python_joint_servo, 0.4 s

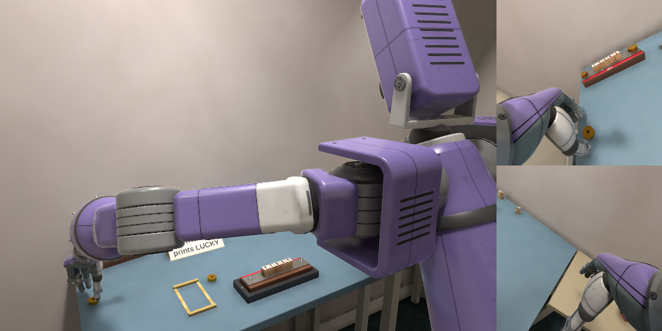R joints 25 81 12 126 -114 71 -144, 450 -351 184, 0 0 -100, 100 0 0, 96, tips 15 -12 123, 21 106 124, 4 106 125, -13 107 122. L joints 116 72 -114 67 82 -31 28, 556 565 42, 0 0 -100, -93 -37 0, 43, tips 15 -18 125, 24 -76 126, 6 -76 126, -10 -40 66. Torso joints 405. Base. Camera -280 579 561, 84 -47 -27, -49 -87 -1
right.servo_j([0.433, 1.409, 0.204, 2.199, -1.988, 1.244, -2.518])
right.gripper.move(0.096)
right.move_thumb(0.015, -0.012, 0.123)
right.move_index(0.021, 0.106, 0.124)
right.move_middle(0.004, 0.106, 0.125)
right.move_ring(-0.013, 0.107, 0.122)
left.servo_j([2.028, 1.249, -1.992, 1.168, 1.439, -0.543, 0.481])
left.gripper.move(0.043)
left.move_thumb(0.015, -0.018, 0.125)
left.move_index(0.024, -0.076, 0.126)
left.move_middle(0.006, -0.076, 0.126)
left.move_ring(-0.010, -0.040, 0.066)
torso.move(0.405)
base.move(0.000, 0.000, 0.000)

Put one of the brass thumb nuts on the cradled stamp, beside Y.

left.servo_j([1.989, 1.229, -1.994, 1.150, 1.435, -0.509, 0.499])
left.gripper.move(0.036)
left.move_thumb(0.015, -0.021, 0.125)
left.move_index(0.024, -0.072, 0.125)
left.move_middle(0.006, -0.073, 0.125)
left.move_ring(-0.010, -0.040, 0.065)
